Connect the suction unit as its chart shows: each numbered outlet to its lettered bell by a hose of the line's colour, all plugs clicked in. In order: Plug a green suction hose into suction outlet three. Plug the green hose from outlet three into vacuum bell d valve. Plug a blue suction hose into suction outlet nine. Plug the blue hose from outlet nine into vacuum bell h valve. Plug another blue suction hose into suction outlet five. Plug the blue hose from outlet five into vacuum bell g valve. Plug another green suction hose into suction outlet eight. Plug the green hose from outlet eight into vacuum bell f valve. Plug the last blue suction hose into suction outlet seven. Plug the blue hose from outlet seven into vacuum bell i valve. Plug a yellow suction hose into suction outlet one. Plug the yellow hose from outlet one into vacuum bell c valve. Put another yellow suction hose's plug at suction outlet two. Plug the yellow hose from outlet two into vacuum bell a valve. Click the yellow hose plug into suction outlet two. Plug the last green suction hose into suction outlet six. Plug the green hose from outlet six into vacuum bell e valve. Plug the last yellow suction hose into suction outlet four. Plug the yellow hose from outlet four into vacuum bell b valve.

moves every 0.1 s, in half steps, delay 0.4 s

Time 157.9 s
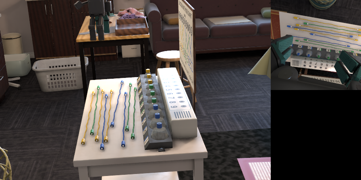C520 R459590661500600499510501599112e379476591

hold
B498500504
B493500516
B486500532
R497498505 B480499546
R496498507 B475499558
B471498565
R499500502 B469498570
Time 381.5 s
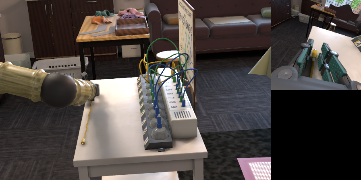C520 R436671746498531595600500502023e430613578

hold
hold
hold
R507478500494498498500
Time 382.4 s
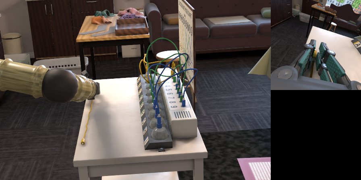C520 R437668746497533594600499503012e431609578

R508452503482492491500e491352557
R508446506479490491500e481344569
R508444506478490490500
R511444505478490490500
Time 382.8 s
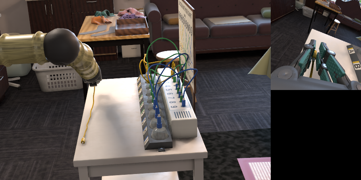C520 R439656747495543590599494509012e435580586

R517438504476488489500e446350582
R521432504473488487500e434354588
R534432503469486484500
R548436503468484483500
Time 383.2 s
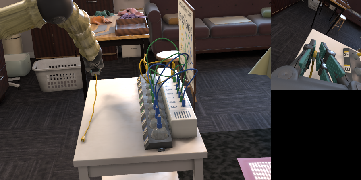C520 R441646747492556583598488517012e431550599

R561446502466484482500
R570458499466484482500
R574466497466484482500
R574472497467484481500
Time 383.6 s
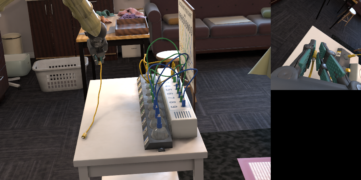C520 R447632747491572569594483530012e419520617

R576474498467486481500
R575476495466486482500
R577478493466484482500e481520579
R576482491466484482500
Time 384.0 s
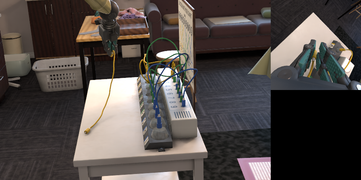C520 R463623746494587549587481545012e404505640

R575484485468484483500
R572488478467484481500
R570496470467484481500
R570500463467484481500
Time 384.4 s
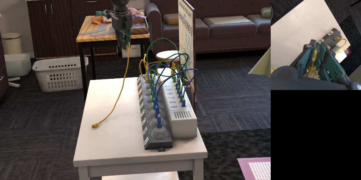C520 R477618745500596529580482557012e398506658

R569504457466484482500
R567506453466484482500
R569508450472486484500
R574506446477488487500
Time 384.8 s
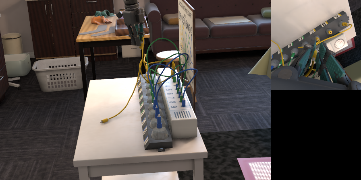C520 R495615739512599504570489571012e398513670

R582514439486494493500
R584524438
R570554448
R548582464
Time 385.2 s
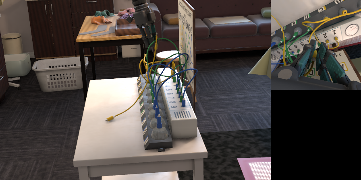C520 R510616728523596485561498580012e399521677

R520590484e528550494
R503578499e516536501
R496550502
R497520501
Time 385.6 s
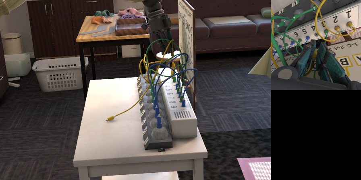C520 R527623716525595481559500580012e409533673

hold
hold
hold
hold
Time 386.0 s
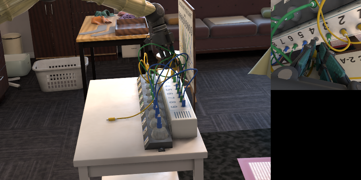C520 R528637716526595481559500581012e413542673

R498532499499500497500
R499562497498500496500
R501566498
R500546500
R498528499
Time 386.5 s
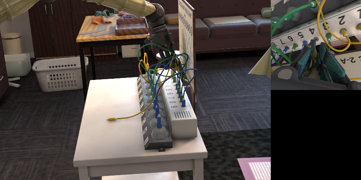C520 R528638716526595481559500581012e413542673

R497518501
R499518502
R500522500
R498522499
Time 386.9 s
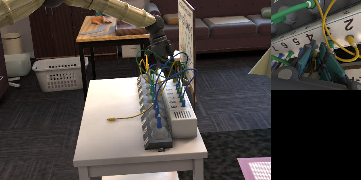C520 R528650715527594480559500581012e414548675

R498526499
R500524500504500505500
R501522498506500509500
R501520498506500509500
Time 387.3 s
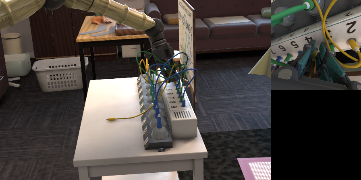C520 R528653715528594480559500581012e415550676

R498524499
hold
hold
R498512499
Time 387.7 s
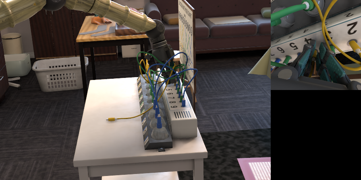C520 R528654715526595482559499581012e416551675

R498500499
R498496499
hold
hold
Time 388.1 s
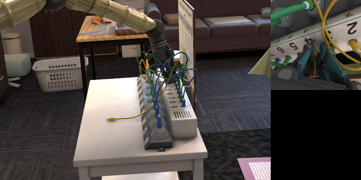C520 R528654715526595482559499581012e416551674

R500498500500500500512
hold
hold
R500498500
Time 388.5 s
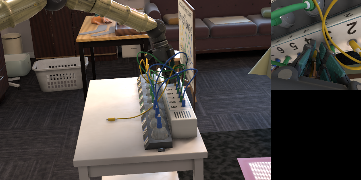C520 R528654715525595483559499581012e416551674

hold
hold
R491484506
R476456515
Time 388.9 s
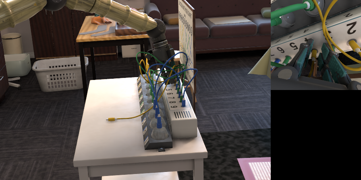C520 R528654715525595483559499581024e416551674

R468424522
R471402522e474436499
R477394516
R483394511
R472402520
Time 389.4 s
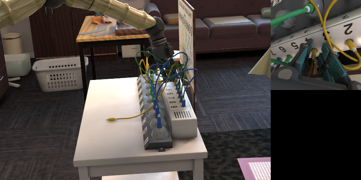C520 R526650716525595483559499581024e414547674

R451414537
R432436548
R420458555499500502500
R413476558500496507500e463458509
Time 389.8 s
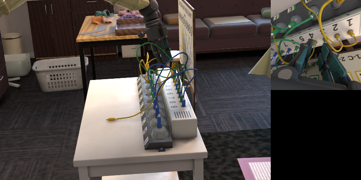C520 R521628720525595483559499581025e408532674

R410488560502490516500e484468487
R406494550504484522500e492472480
R399498536504478527500e491470477
R401500508504478529500e495462461
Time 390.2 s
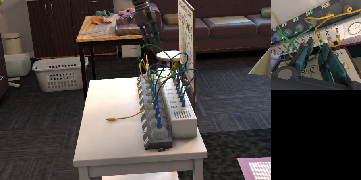C520 R507614729525595483559499581025e397520679

R407504469504478529500e503454437
R427508432506478531519
R450510406506480531500
R466514396504480529500
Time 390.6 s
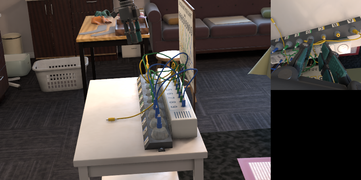C520 R487612740514598487549505587025e393512676

R474518394506478528500
R479526395506478528500
R484532393503478528500
R488540396503478528500e550528411
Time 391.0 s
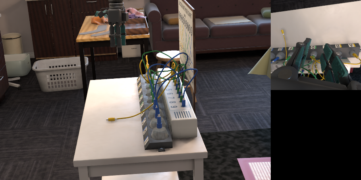C520 R470613728495599491533510594044e395503660

R491546398503480528500
R494552397503480528500
R496556401504478529500
R498562410504478527500
